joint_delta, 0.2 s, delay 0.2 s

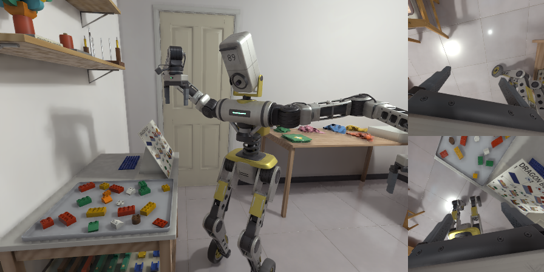R joints 149 46 -112 103 -47 103 -126, 345 -204 429, 0 0 -100, 0 -100 0, 110. L joints 72 129 -86 93 -79 79 -17, 101 650 172, 0 0 -100, 34 -94 0, 110. Torso joints 381. Base. Camera 989 462 503, -76 -59 -25, -62 79 1

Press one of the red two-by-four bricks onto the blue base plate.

R500502500500500501499500 L499499502500500502501500 B509500452
